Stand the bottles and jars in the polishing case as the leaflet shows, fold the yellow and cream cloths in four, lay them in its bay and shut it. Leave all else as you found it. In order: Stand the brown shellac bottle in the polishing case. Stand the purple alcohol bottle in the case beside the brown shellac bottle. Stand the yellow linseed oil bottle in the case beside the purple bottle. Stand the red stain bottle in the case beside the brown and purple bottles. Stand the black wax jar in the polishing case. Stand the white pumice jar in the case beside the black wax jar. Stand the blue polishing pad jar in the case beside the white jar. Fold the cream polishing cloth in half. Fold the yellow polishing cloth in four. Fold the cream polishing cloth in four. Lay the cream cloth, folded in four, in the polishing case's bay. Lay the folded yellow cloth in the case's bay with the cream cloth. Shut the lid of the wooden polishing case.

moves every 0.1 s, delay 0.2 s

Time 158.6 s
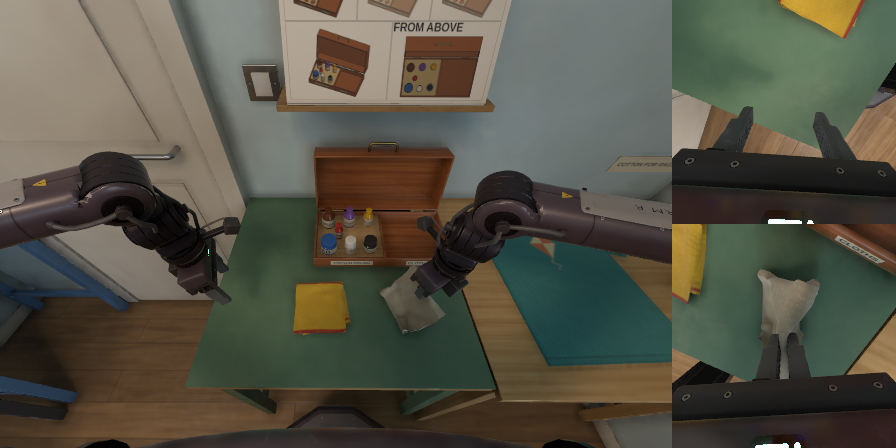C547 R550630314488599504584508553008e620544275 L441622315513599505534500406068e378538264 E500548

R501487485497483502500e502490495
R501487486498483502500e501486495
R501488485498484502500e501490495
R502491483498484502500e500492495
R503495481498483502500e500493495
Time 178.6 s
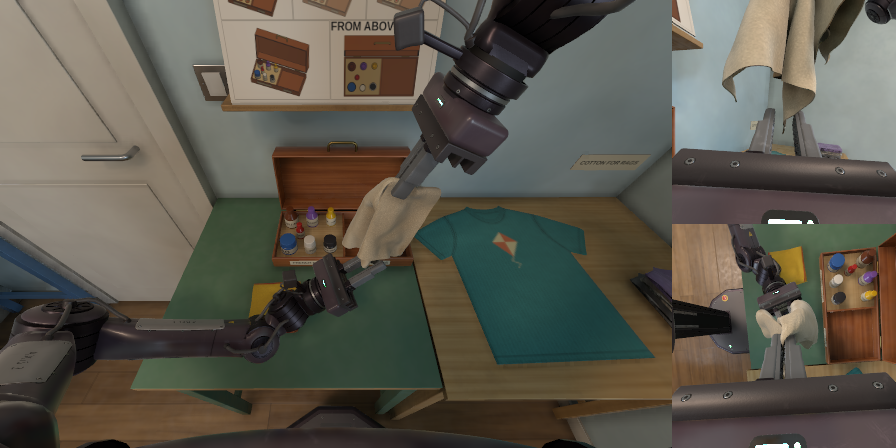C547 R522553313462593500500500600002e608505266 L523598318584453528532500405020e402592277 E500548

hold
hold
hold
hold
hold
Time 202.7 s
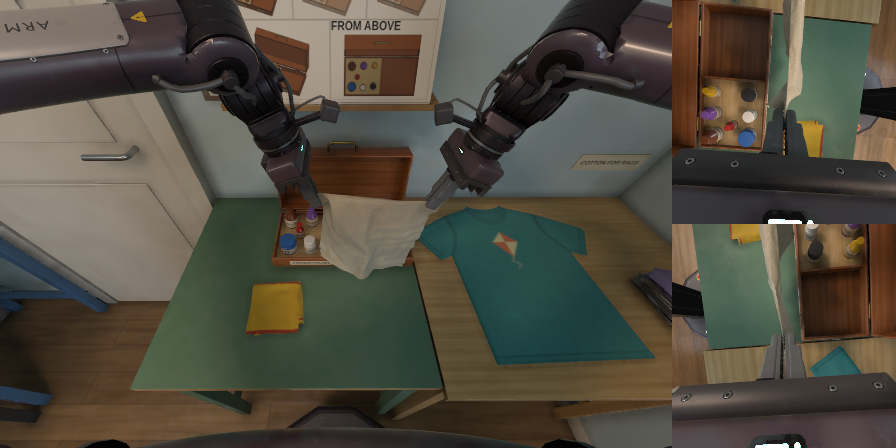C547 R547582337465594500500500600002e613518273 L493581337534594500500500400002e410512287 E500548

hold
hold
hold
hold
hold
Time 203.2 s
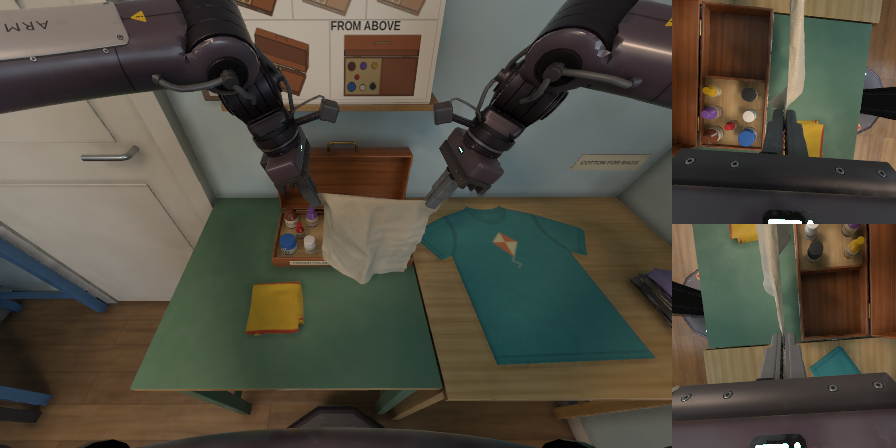C547 R547582337465594500499500600002e612517273 L492581337534594500500500400002e410512287 E500548

hold
hold
hold
hold
hold
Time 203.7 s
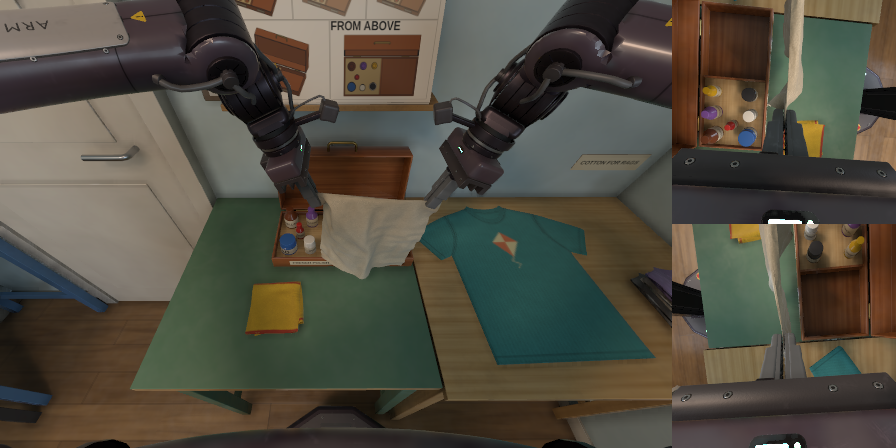C547 R547582337465594500499500600002e612517273 L492581337534594500500500400002e410513288 E500548

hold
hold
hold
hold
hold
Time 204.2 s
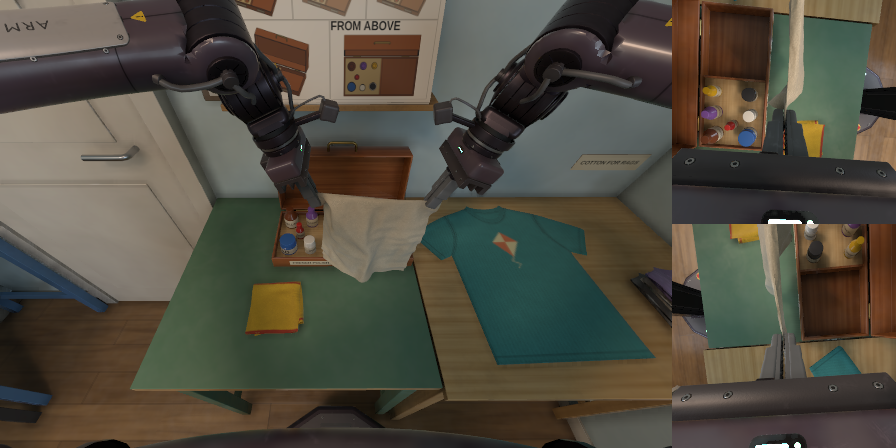C547 R547582337465594500499500600002e612517273 L492581337534594500500500400002e410512288 E500548

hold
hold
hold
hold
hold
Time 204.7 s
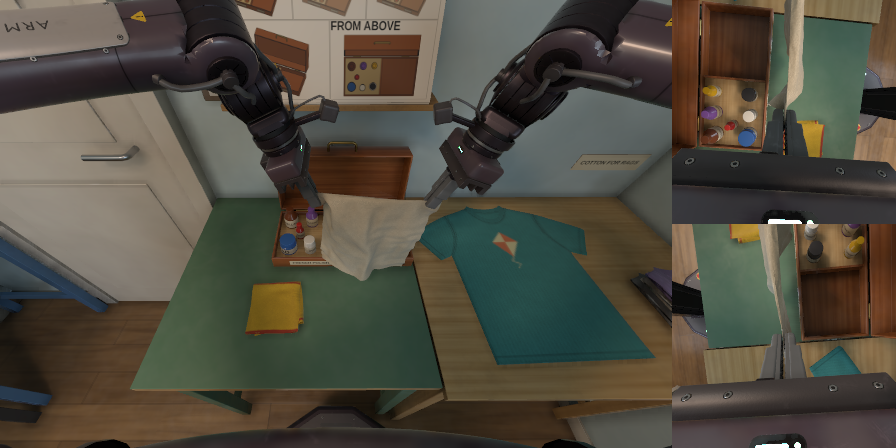C547 R547582337465594500499500600002e612517273 L492581337534594500500500400002e410512288 E500548

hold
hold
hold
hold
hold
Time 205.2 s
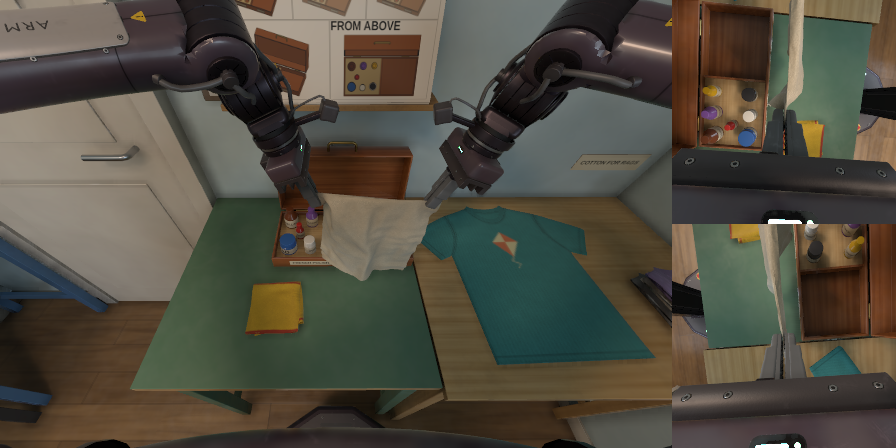C547 R547582337465594500499500600002e612517273 L492581337534594500500500400002e410512288 E500548

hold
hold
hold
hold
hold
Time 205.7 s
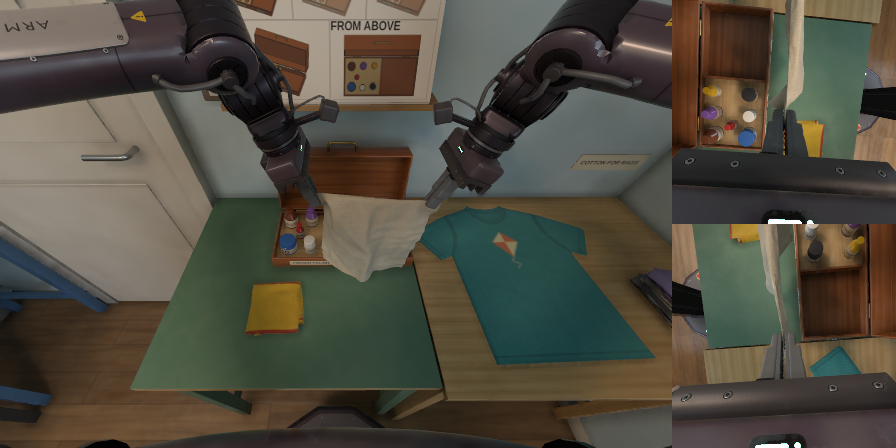C547 R547582337465594500499500600002e612517273 L492581337534594500500500400002e410512288 E500548

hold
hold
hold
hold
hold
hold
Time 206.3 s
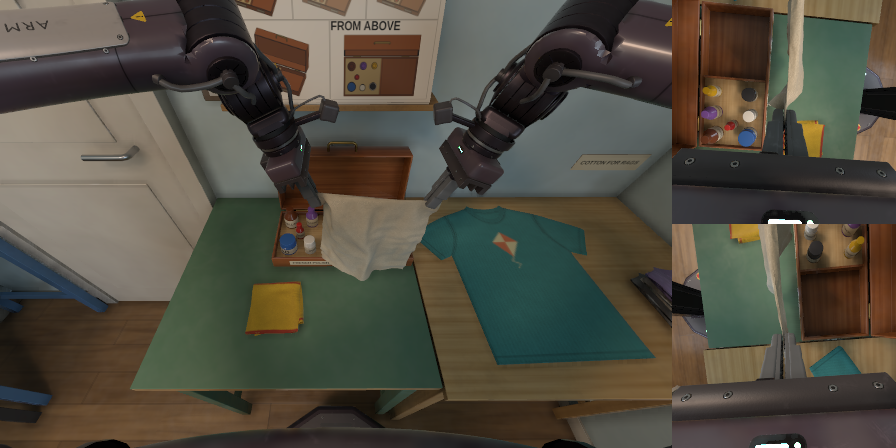C547 R547582337465594500499500600002e612517273 L492581337534594500500500400002e410512288 E500548

R500511498 L500511499
R499523497 L501524499
R499530492 L501532495
R500532485 L500533488
R500530478 L499531480e493512502
R500527473500500499500 L499528475501500501500
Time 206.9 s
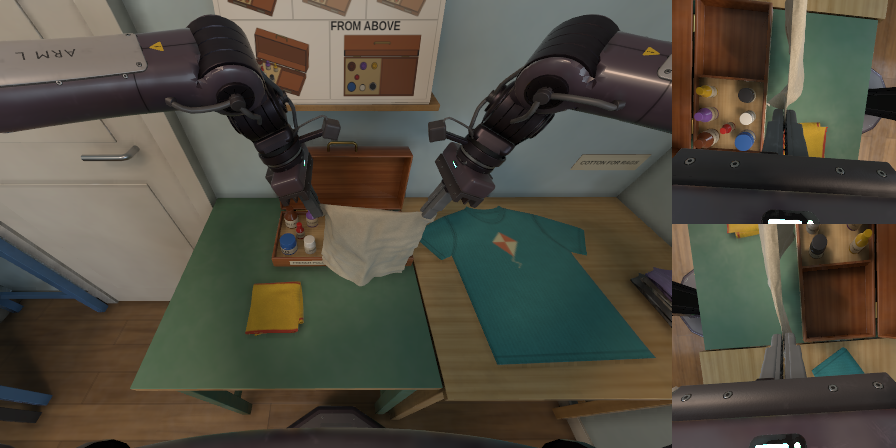C547 R546591336466594500499500600002e614521274 L493590337534594500500500400002e409517290 E500548

R500525472500500498500 L499527472
R499525473500501498500e508509493 L500526471500500501500
R499525473500500498500e507508493 L499525473500500501500
R500525473500500498500e508511493 L499526472500500502500
R500525473500500498500e506512495 L499526471
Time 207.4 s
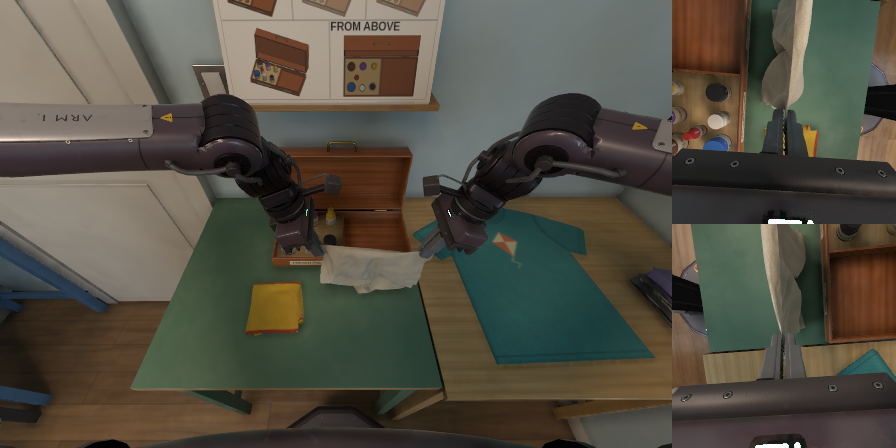C547 R546607323468595500500500600002e620529269 L493606324533594501500501400002e405523290 E500548

R500526472500500498500e504510496 L500525471500500501500
R499526472500500497500e505509497 L499526472500500501500
R499525473500500497500e505513498 L499526472500500502500
R500525473500500497500e503515499 L500526472
R500526473500500497500 L500526472500500501500
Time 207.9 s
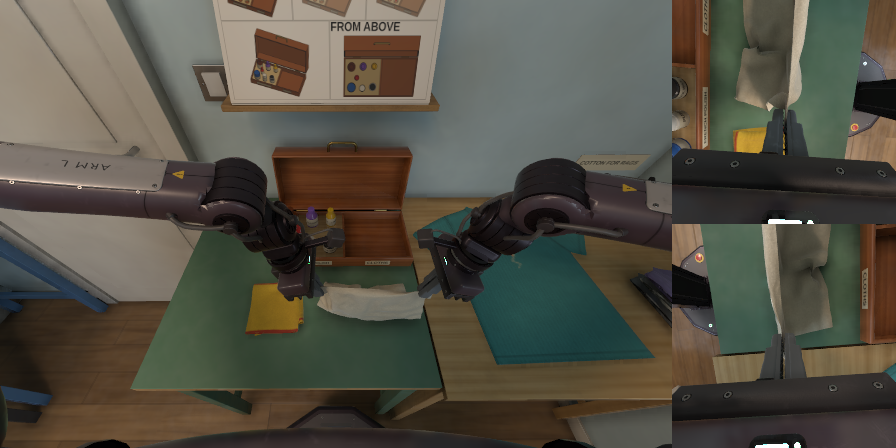C547 R546621308471596500500500600002e624535266 L493621309530595501500501400002e404529292 E500548

R500526474 L499526473500500501500
R500526474500500498500e502517499 L499526473500500501500
R499527474500500498500e503518499 L499526472500500502500
R499527474500500498500 L500526473
R500527475e501517498 L500526473500500501500e512518509
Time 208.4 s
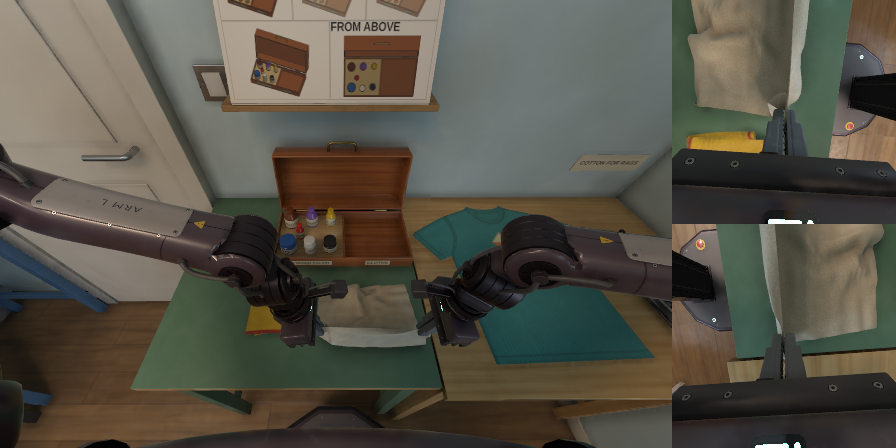C547 R547636294476597500500500600002e626543264 L493636294528596501500500400002e407537296 E500548

R500526476501500499500e502520496 L499526474500500501500e513518510
R500522479501500499500e501516496 L499522477500500501500e512517508
R500517483500500499500e500511499 L499518482500500501500
R499509490e499507500 L499510489
R499502497
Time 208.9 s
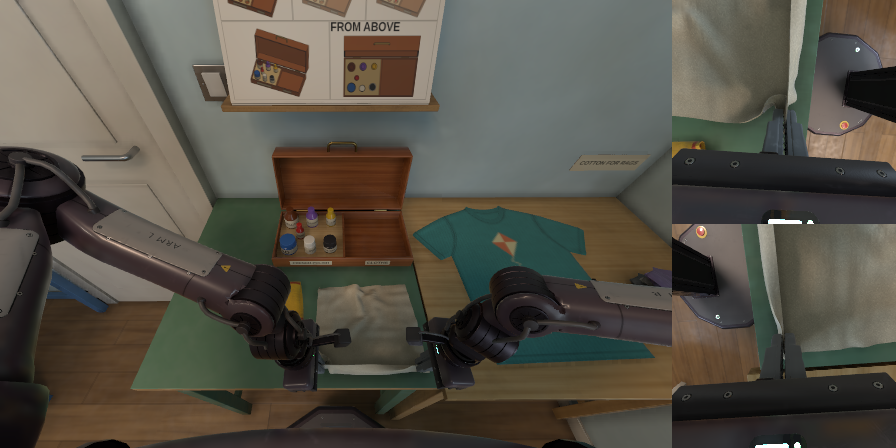C547 R547651282479598500499500600002e627552263 L493650281525597501500501400002e414546302 E500548

hold
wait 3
L499499500
hold
L499500500
hold
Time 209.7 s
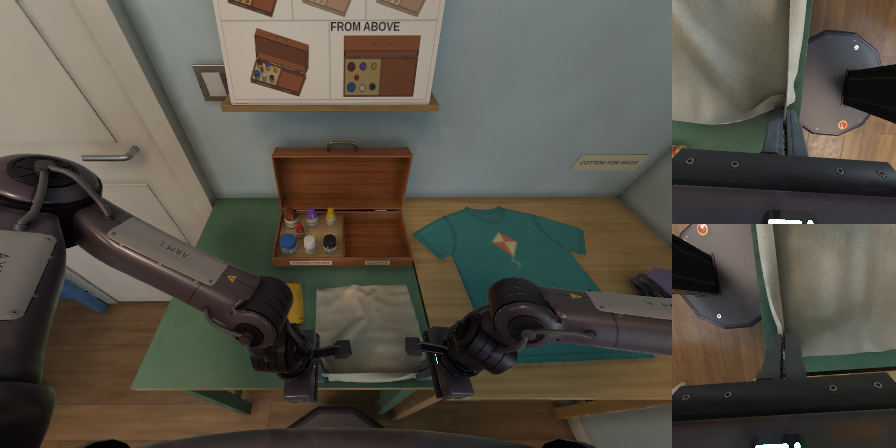C547 R547653279479598500499500600002e627554262 L493653278524597500500500400002e416548302 E500548

hold
hold
R499500499500500499520 L500499499500500500520
hold
hold
hold
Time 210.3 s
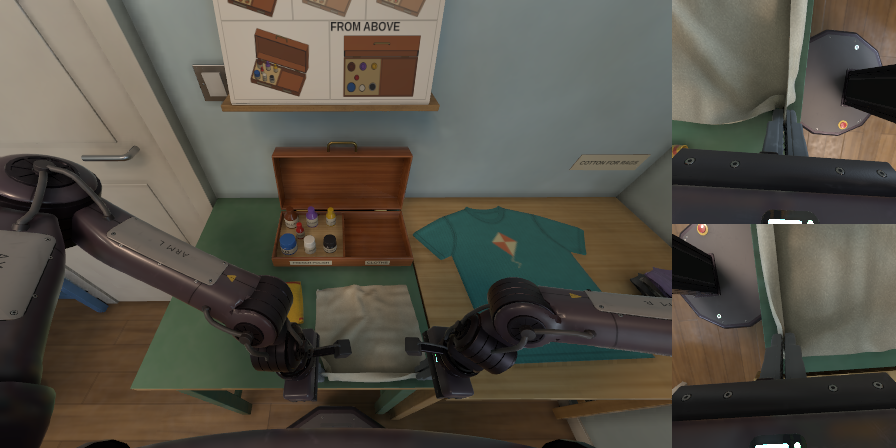C547 R547653279479598500499500600002e627554263 L493653278524597500500500400002e416548302 E500548

hold
hold
hold
hold
hold
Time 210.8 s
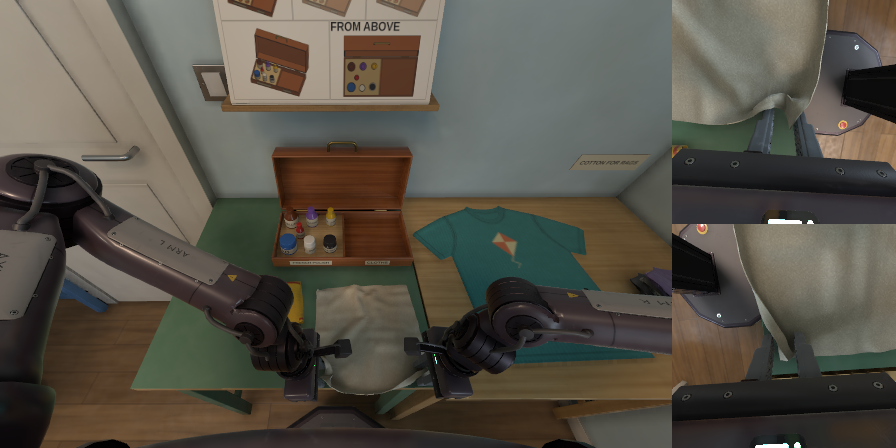C547 R547653279480598500499500600022e627554263 L493653278524597500500500400022e416548302 E500548

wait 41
R500499496 L499500497
R499499491 L499499492
R499499488 L499499488
R499499488 L500499487
R500494491 L499494490
R499485496e504501491 L499484496
R499478504500500500508e502503492 L500477500500499501508
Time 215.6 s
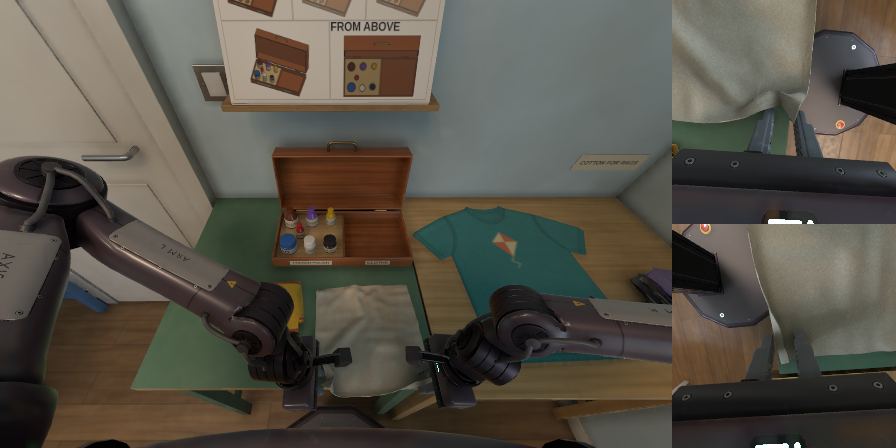C547 R547653275480598500499500600022e627555261 L493653274524597500500500400022e417550303 E500548

R499477513500500499500e500499503 L503477504500499503500
R498480525500499498500e493497518 L504480516500499505500
R497487537500498497500 L504485534500498505500
R496492542500498497500 L503490544500498505500
R495493541500499497500 L502494546500499504500e503489499
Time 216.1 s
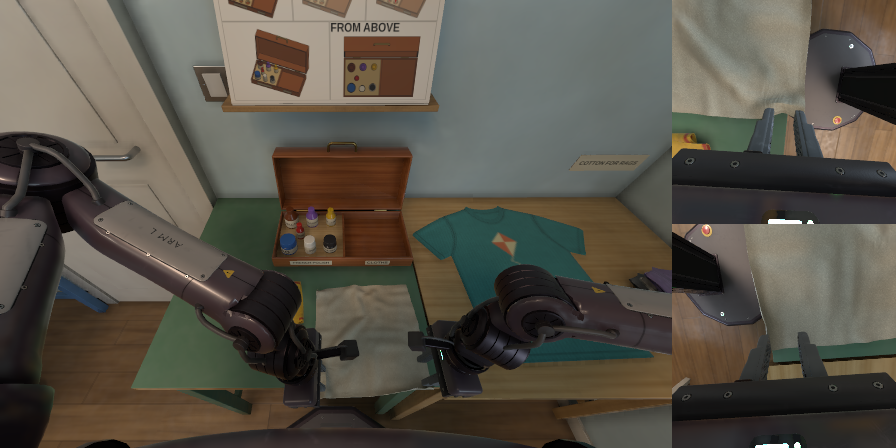C547 R546643281481598500499500600030e627554261 L494642277520598501502500400027e419541304 E500548

R496496533501499497500 L501499537500499502500e503493500
R498501521501499498500 L501503524500499501500
R499502511 L500505512
R500501503500500499500 L500503504
hold
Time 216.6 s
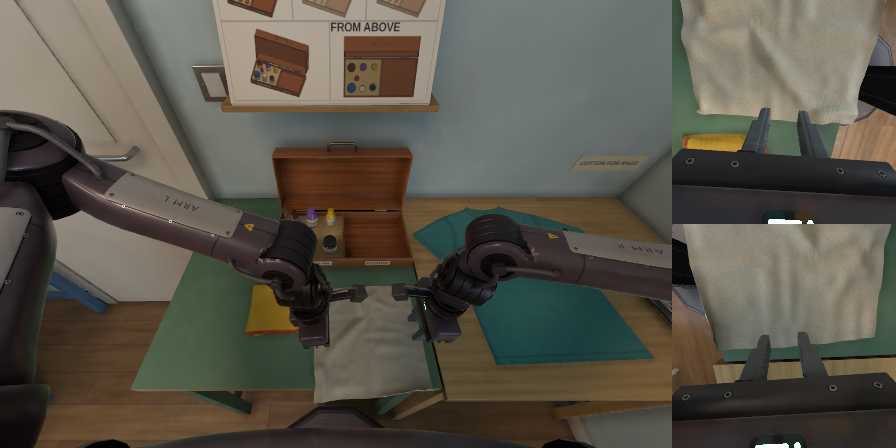C547 R545641299486599499496500600030e621553274 L496641297514599500504500400030e421537303 E500548

L499499499
hold
hold
R500507499 L500507500
R501515500 L501515500
R501522501500499500500 L502522499
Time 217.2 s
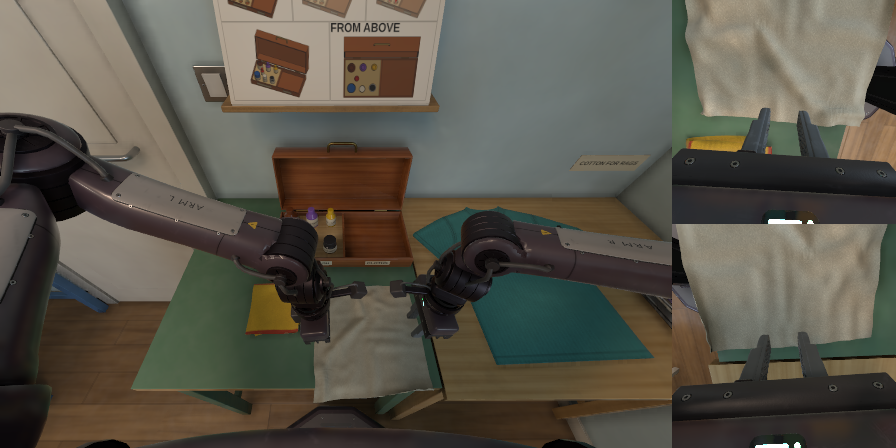C547 R545642301486599499496500600030e620553275 L496642299514599501504500400030e421537303 E500548

R501525500 L502525499
R500521499 L501522499
R500515500 L500515499
R500509499 L499509498
R499505499501500500492 L499505499500499500492e504501501
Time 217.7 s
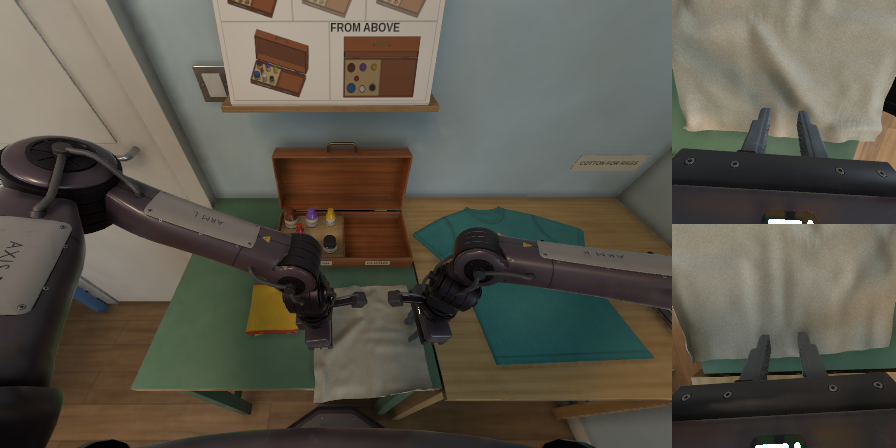C547 R546653301486599499495500600030e619558276 L497653299514599501504500400030e424545305 E500548

hold
R498503499500500500490 L498503499500500500490
R497503499
L497503499500500500490
R498503498500500501490 L496503499500500500490
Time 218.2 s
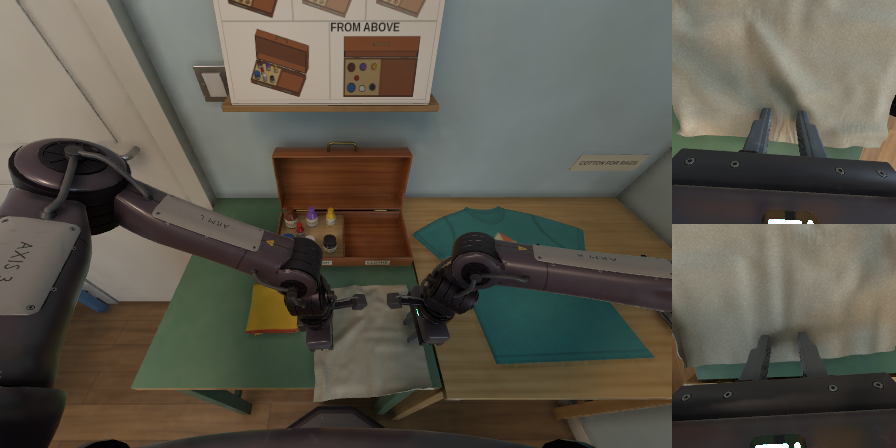C547 R546655302487599500495500600030e618559277 L497655300514599501505500400021e425546306 E500548

R497503498500500501490 L496503499500500500494
R497503499500500500494 L496503499500500500495
R497503499500500500495
hold
hold
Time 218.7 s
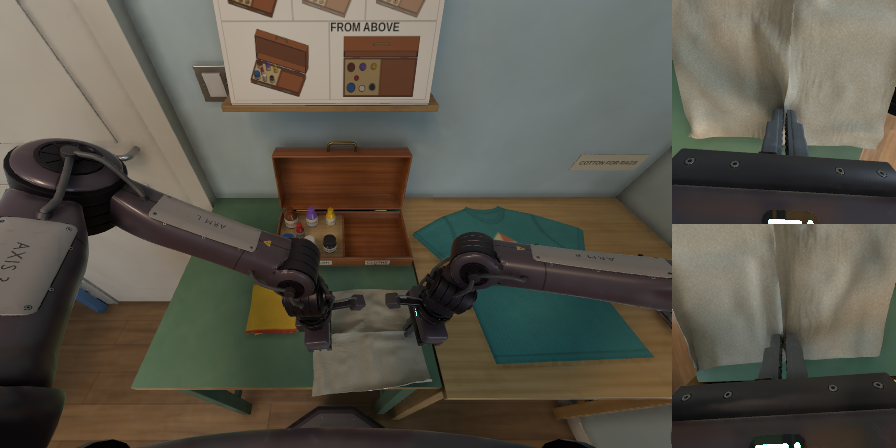C547 R545655302486599500495499600003e618559277 L496655300514599501504501400003e424546306 E500548

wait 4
R500491498e502493499 L498490499
R501478498 L499478499
R501469500500499500500 L502469498500499500500
R501466499500498500500 L502465495500497500500
R502464499500496500500 L503464493500496500500
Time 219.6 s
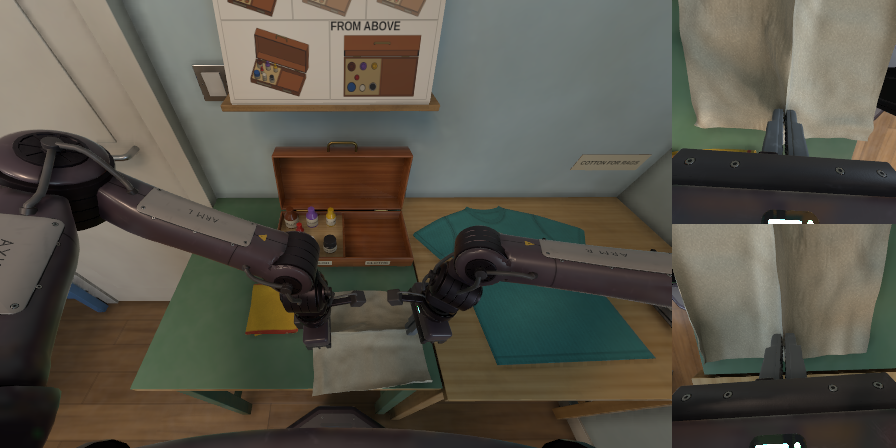C547 R545649301486599500495500600003e619556275 L496648299514599501505500400002e423543304 E500548

R503464500500494500500 L505465492500495500500e501479496
R504464502500493500500e502482498 L506465490500493500500e502487497
R504465502500492499500e500476498 L507466489500492500500e503483497
R506467502499489499500e500473497 L509469486499490500500e510479497
R507469502499486500500e500474495 L513471482500488500500
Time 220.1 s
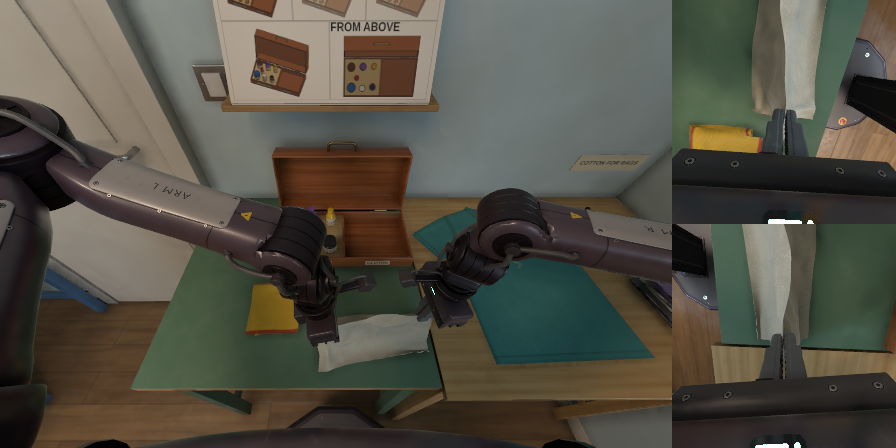C547 R547629302486599499485499599003e621549273 L499629295514599502515500401002e422533302 E500548

R508476503500484500500e500479495 L516476478500485500500
R509484504500483500500e499484497 L518482476500483500500
R508492504500483500500e498490500 L519490477500482500500
R506500504500484500500 L518499479500483500500
R500514506500489499500 L511513487499488500500
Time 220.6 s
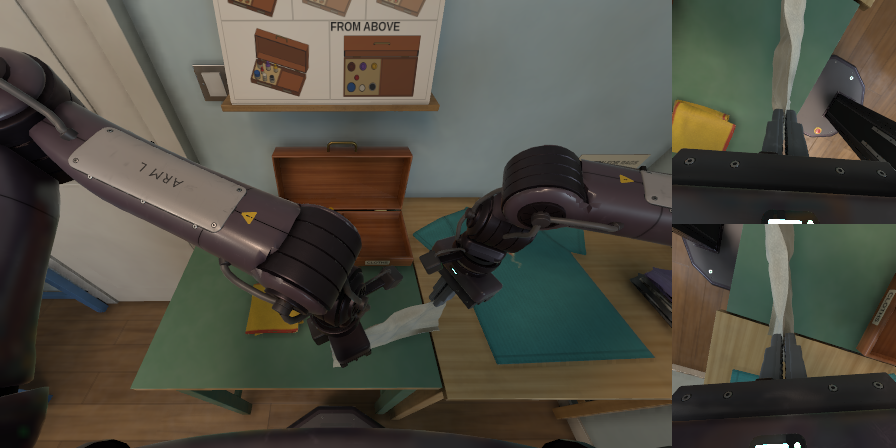C547 R552616305487599494458500591003e622536270 L508616285512599506541501409002e431524302 E500548

R495526510500495499500 L502524499499494500500
R488527517500498500500 L492527512500497499500
R483522522 L485524520
R482520523 L482521523
R483520523 L482520524
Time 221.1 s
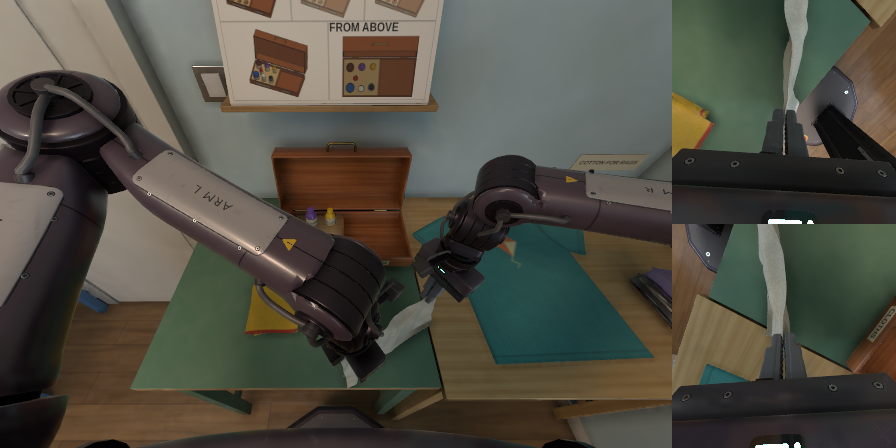C547 R549627311488599492445500584003e617537276 L509626284511599508555500417002e440529305 E500548

R484520523 L483521523e480510499
R485521522 L484522523e484508498
R486524521e476508522 L484524522e485512498
R486525519 L485525520
R487524517 L486526517
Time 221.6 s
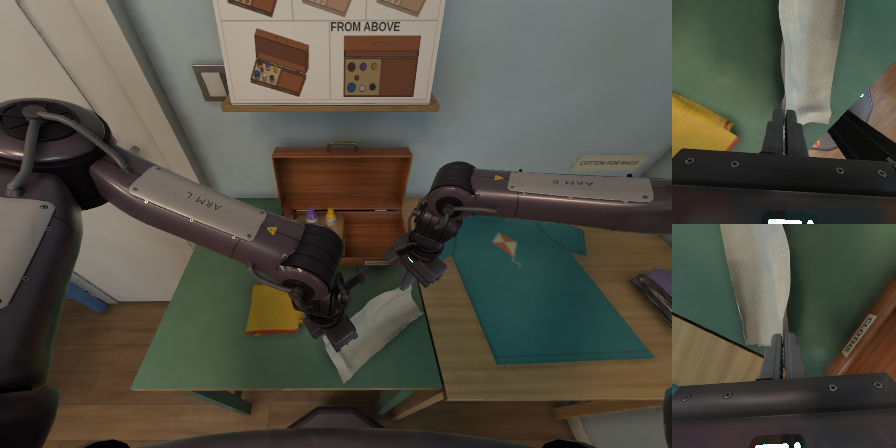C547 R541638324488599492445500584003e607541289 L501638298512599508555500416002e429535305 E500548

R489524515 L489525515
R491521512 L492522512
R493517508 L493518509
R497509504 L496510504
R499503500
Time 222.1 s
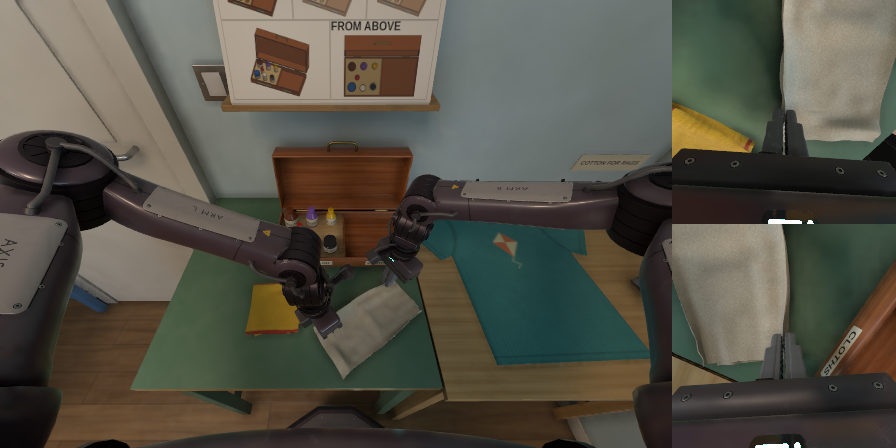C547 R535652333488599492445500584003e596547297 L495652306512599508555500416002e424543304 E500548

L500499499
hold
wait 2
R500499500
hold
hold
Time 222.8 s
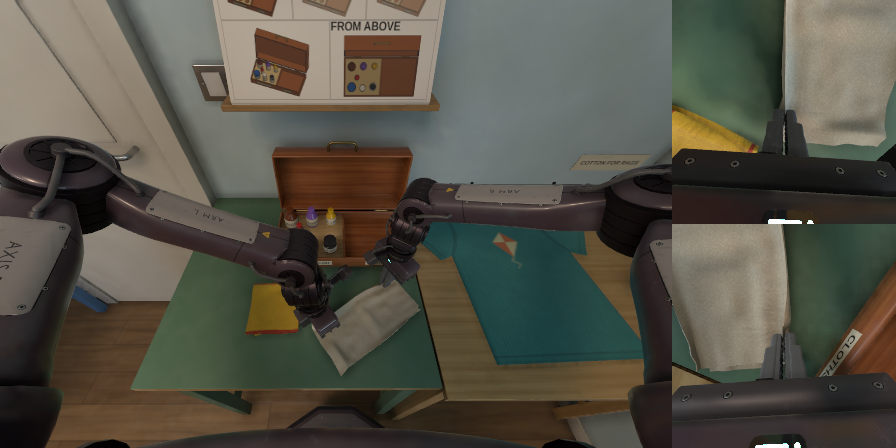C547 R535653333488599492445500584003e595549298 L494653307512599508555500416002e424545304 E500548

R500499499
hold
hold
R500500499500500500519 L500499499500500500520
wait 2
L499500499
hold
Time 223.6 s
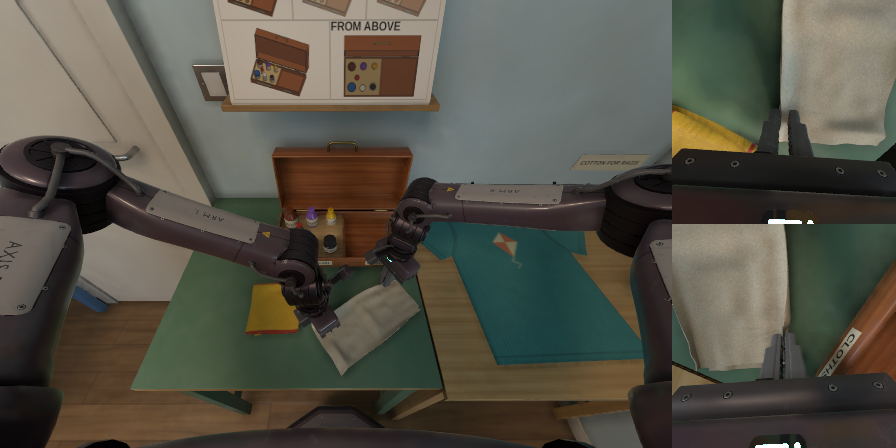C547 R535653334488599492445500584003e595549298 L494653307512599508555500416016e424544304 E500548

hold
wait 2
R498499501 L498499502
R495498505 L496499506
R493498508 L494499508e498496499
R493499509 L493499508
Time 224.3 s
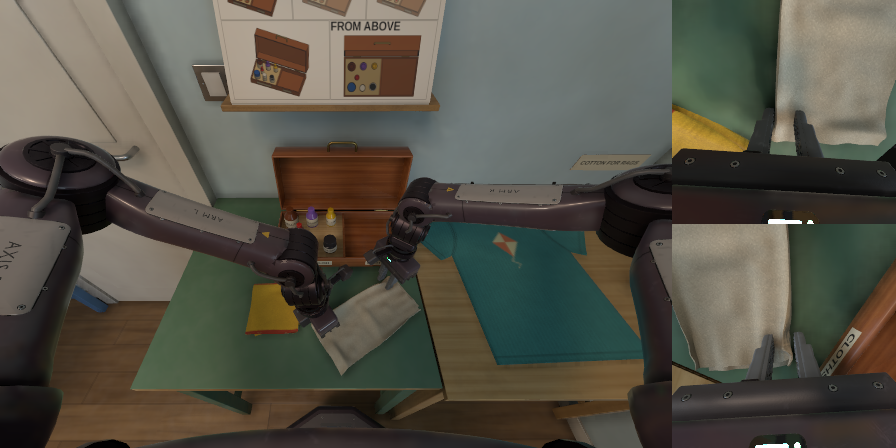C547 R535653334488599492445500584022e594549299 L494653308512599508555500416022e423544304 E500548

R495494506500501500500 L494494506500501500500
R497485502501503500500 L498485502500503500500
R499478498501507501512 L501478500500507500512
R502476493500511501500 L503477500500511499500
R502482489500513501500 L506482501500514499500
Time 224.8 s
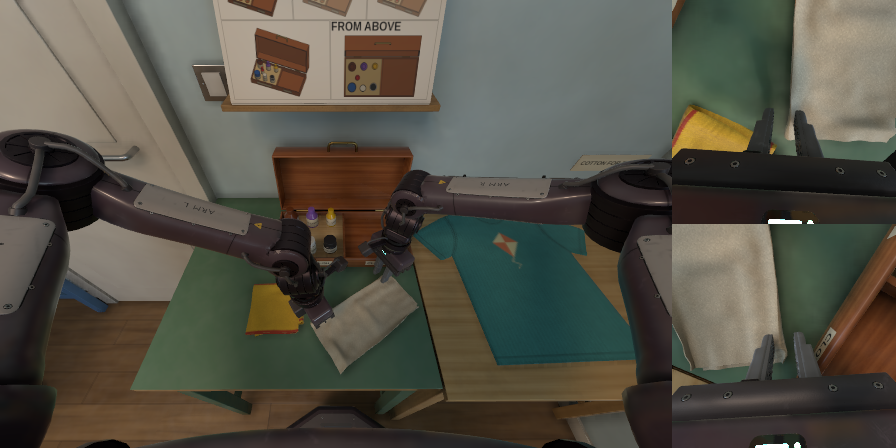C547 R532651338488599493447500585022e592548300 L492650311512599507553500415022e421541303 E500548

R501490486500515501500 L507490503500516499500
R501496484500517501500e514500492 L508496504500517499500e506493501
R502497484500518501500 L508497504500517499500
R502497483500518501500 L508497504500517499500
R502497482500517501500 L509497503500517498500
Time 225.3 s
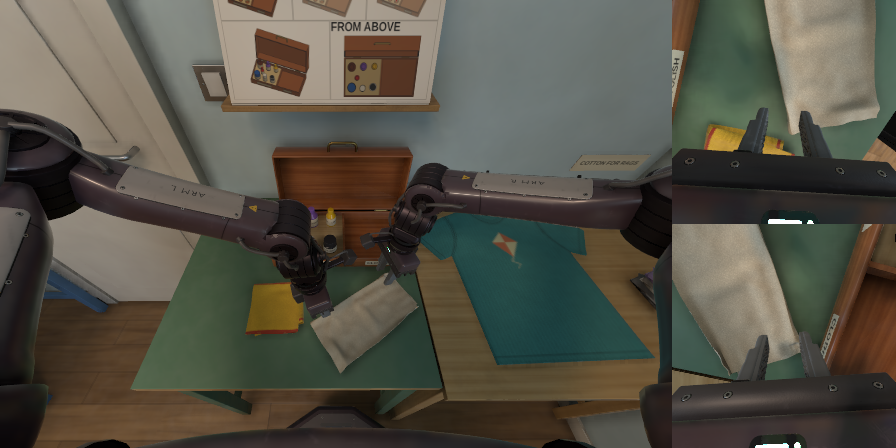C547 R533643332485599497471499596034e600546295 L495643313515599503529499404034e421536302 E500548

R502497483501517501500 L508497503500517498500
R502497483500517502500 L507497504500517499500
R501498483500517502500 L508498504500517499500
R499498484500517501500 L509498503499517499500e513497503
R497499484500517501500 L509499502499518499500e514497503
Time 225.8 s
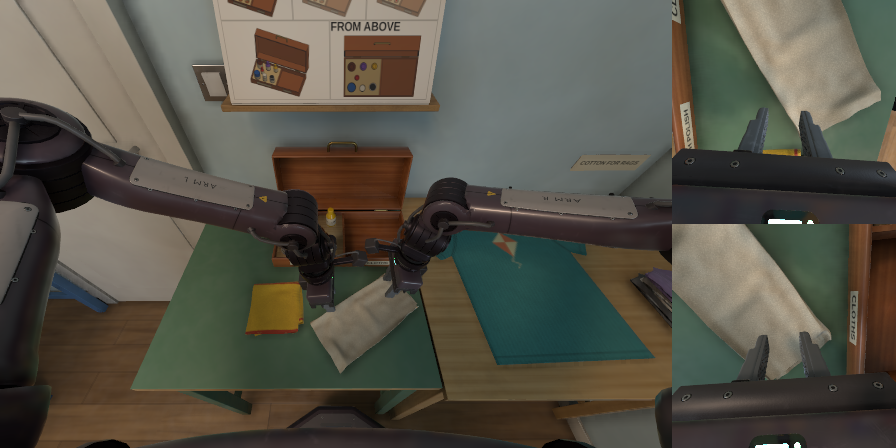C547 R534641323482598503505498600034e608548289 L499641316518598498496498400034e425534303 E500548

R496500485500517501500 L509500502500518498500e514496502
R494500485500517501500 L509500502500517498500e514498502
R493500484500517501500 L509500502500517499500e515500503
R493501484501517501500 L509501501500517499500e516500503
R493501485501518502500 L509501501500517498500e516499502
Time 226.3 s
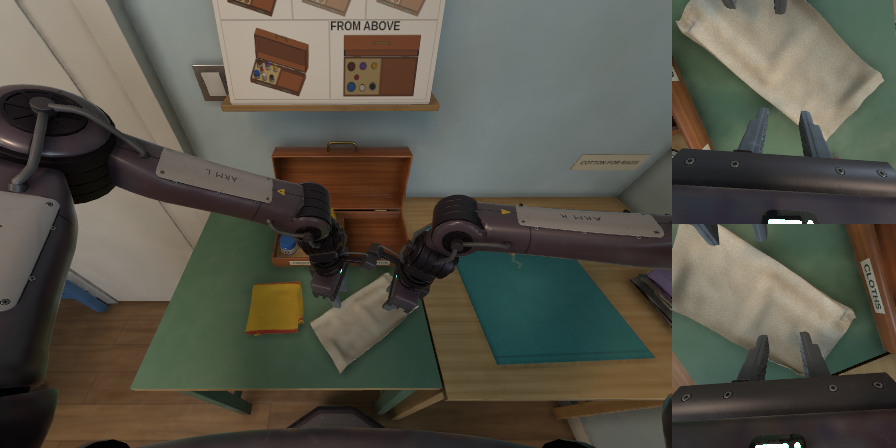C547 R533641315482598509537498593034e611550285 L505641317518598490463498407034e432532304 E500548

R493501485500518502500 L509501502500517498500
R494501485500517501500 L509501502500517499500
R494501485500516501500 L509501501500517499500
R493501485500516501500e493502508 L509501501500516498500
R494501488500514501500e492502507 L508500501500513499500
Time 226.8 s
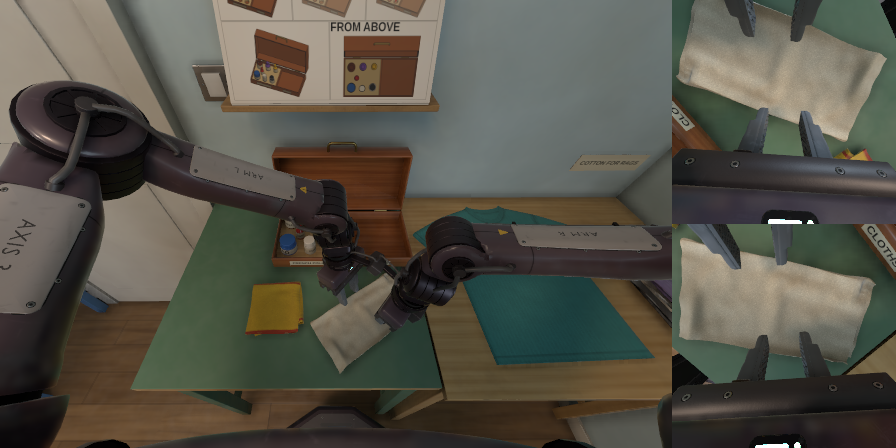C547 R529642307483597516566499575034e611553286 L510642319516597484434499425034e440531305 E500548

R496500491500511501500e494502504 L505500501500510499500
R497499494500506500500 L503500500500506499500
R498499497500502500500 L500500499500503500500
hold
L499499499
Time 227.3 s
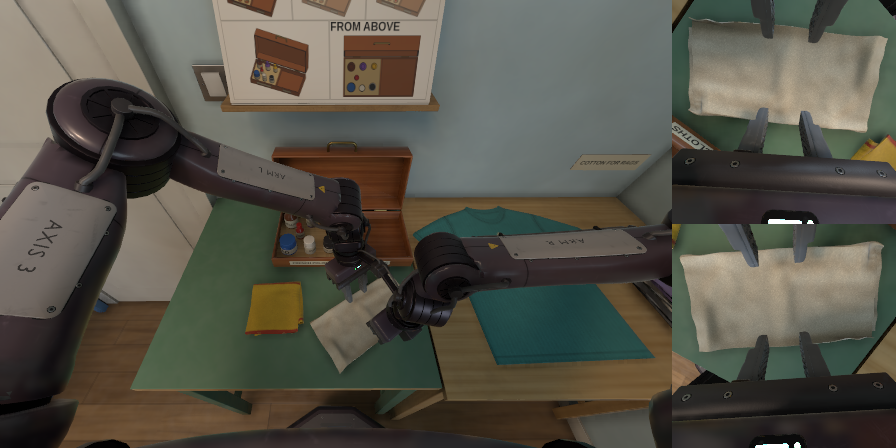C547 R527643302486597520581500559034e607554289 L514643320514597480419500441034e447531306 E500548

hold
hold
R499500499
L498499498
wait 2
L499500499
hold
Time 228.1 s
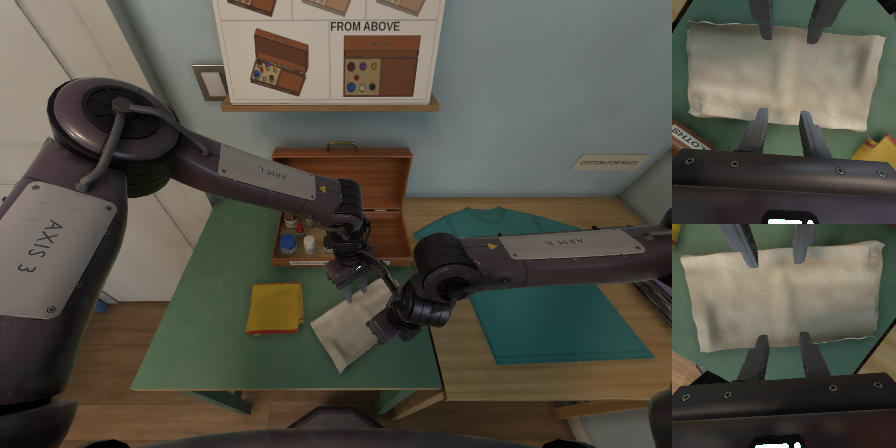C547 R527643302486597519581500558034e607554289 L514642319514597480419500442034e447531305 E500548

R499501499 L500502500
R499511502 L501511502
R500521505 L502521503
R500525505 L501525503
R500523502 L501523501e502522504
R499515500 L499515499e499518503
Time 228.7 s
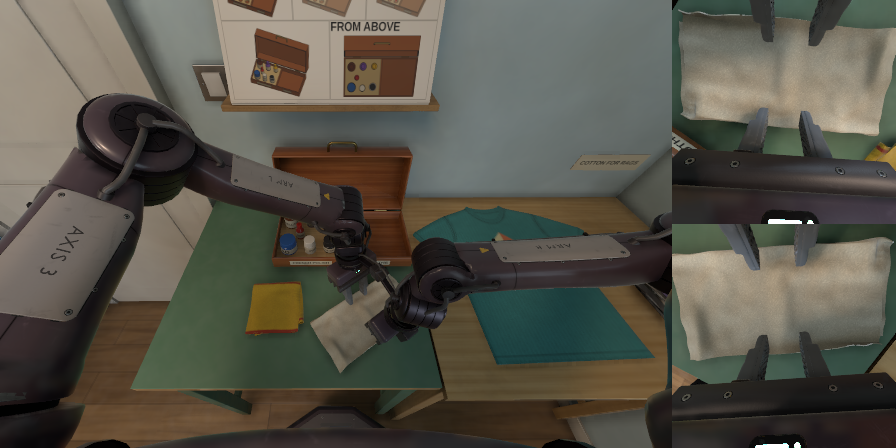C547 R527649304486597519581500558034e607557289 L515649321514597480419499442034e449535306 E500548

R499507499501500500492 L499507499501499500492
R499503499 L498503499
R499503500500501500490 L498503500500500500490
hold
R499503501499500499490 L497503501500500500490
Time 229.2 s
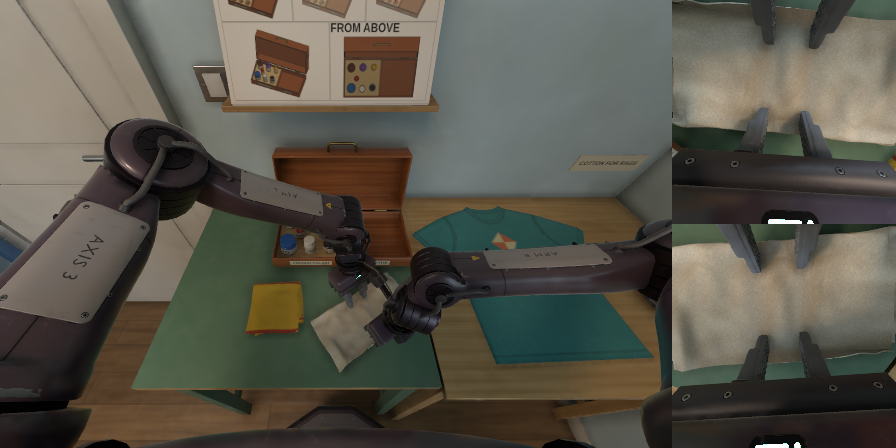C547 R527654305485597520581500558027e607561289 L515654322514597481419500441034e450541308 E500548

R498503501499500499490 L497503500500500500490
R499503501500500500492 L496503501500500500490
R499503501500500500493 L496503500499500500492
R499503500500500500495 L496503500500500501493
L497503500500500501495
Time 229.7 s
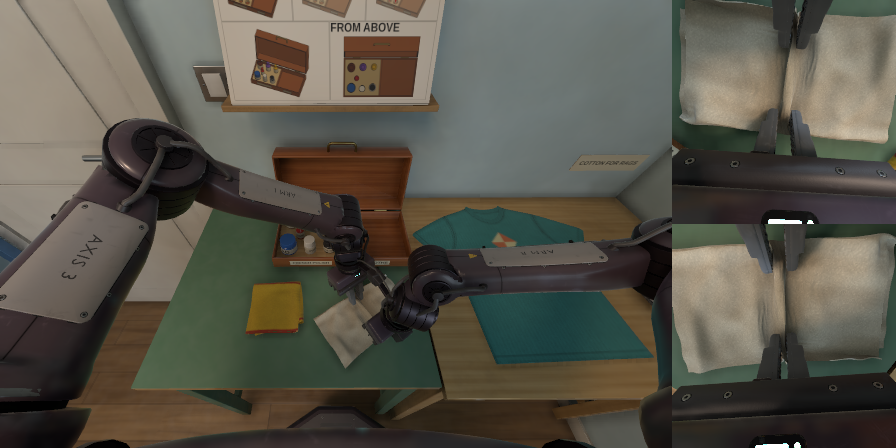C547 R526654305486597520581500558006e606561290 L515654323515597481419501442009e450541308 E500548

R499503500 L497503501
hold
hold
L497503500
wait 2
R500497499 L497497500
R500491499 L497491499
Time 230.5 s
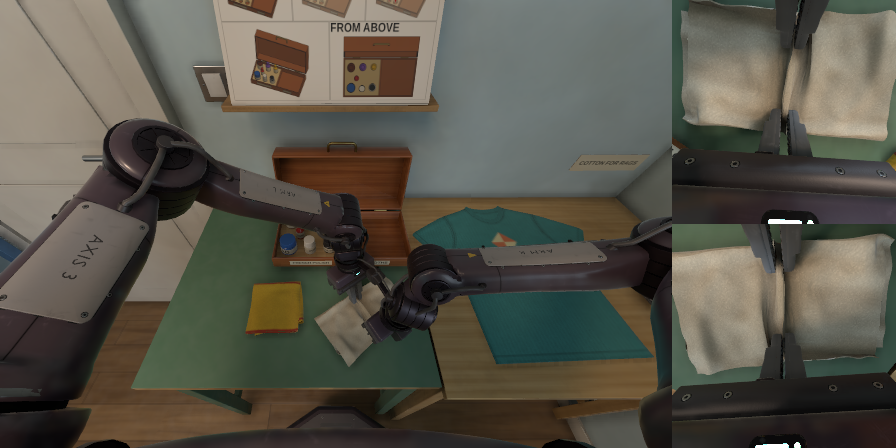C547 R526654306486597520581500558002e606561290 L515654323515597480419500442007e450541308 E500548

R500486498 L499486499
R501484496e500488501 L500484497
R501484496e500488501 L500484497
R500486497e501493500 L499486498
R500492498 L499491500
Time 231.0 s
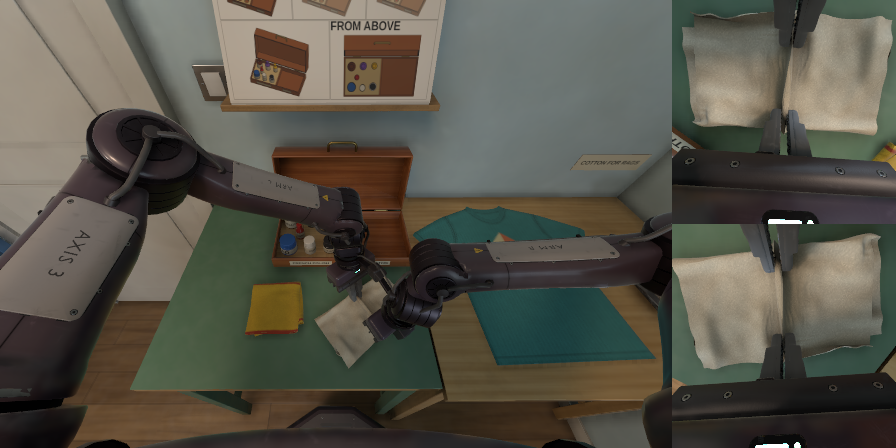C547 R526649305485597520581500558002e606557289 L514649322514597480419500442007e448538307 E500548

R500498499
hold
hold
R499492498 L498492499
R499484498 L499484499
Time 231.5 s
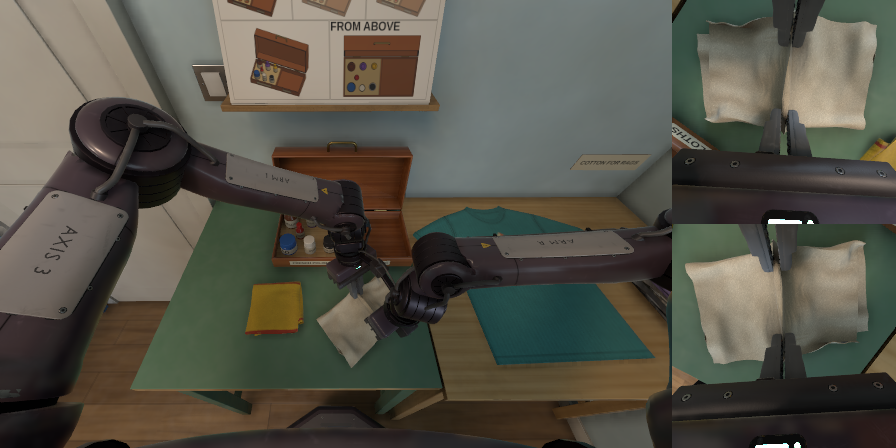C547 R527646305485597520581500558002e607555289 L515646322514597480419500442007e447536306 E500548

R499481498 L499481499
R499481499 L499481499
R499481499 L499481500
R499482499 L499481500
R499482499 L499481499e499487496
